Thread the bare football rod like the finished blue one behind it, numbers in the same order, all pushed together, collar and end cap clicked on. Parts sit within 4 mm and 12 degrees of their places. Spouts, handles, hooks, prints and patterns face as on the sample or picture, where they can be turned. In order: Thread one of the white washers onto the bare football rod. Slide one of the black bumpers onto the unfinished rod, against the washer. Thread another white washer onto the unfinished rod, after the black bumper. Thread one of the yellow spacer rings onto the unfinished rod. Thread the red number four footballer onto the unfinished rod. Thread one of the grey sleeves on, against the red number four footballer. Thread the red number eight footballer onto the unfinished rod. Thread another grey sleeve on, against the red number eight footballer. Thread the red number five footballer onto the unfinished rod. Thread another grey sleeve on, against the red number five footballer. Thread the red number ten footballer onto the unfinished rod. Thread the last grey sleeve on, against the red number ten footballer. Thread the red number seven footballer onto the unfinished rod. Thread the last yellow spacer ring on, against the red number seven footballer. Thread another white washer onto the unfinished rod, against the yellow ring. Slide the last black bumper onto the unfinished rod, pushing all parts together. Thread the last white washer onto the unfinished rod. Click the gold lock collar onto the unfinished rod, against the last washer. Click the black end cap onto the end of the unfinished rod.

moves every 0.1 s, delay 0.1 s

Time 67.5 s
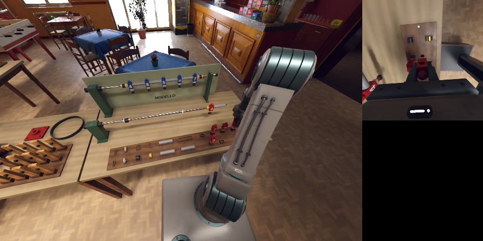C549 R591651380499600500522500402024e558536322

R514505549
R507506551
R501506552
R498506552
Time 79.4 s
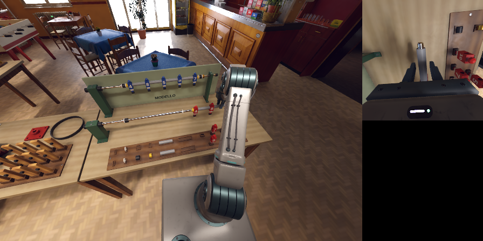C549 R572654422500600500522500402036e550556346

R500490500
R499480497
R497474483
R493474468
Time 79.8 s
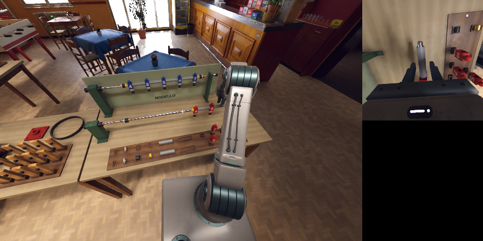C549 R571647419500600500522500402036e549551342

R490482458
R489495453
R488505452
R486509451
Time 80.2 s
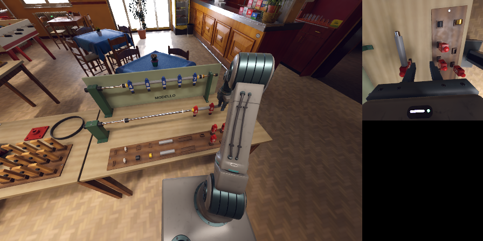C549 R567643399500600501522501402036e546537328

R485512452
R484514453
R484514454
R484514454
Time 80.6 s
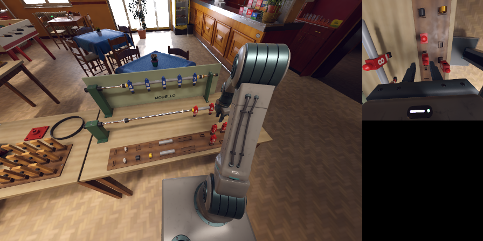C549 R560649379500600501522501402036e542530317

R484514456
R485513459
R489510468
R493507479
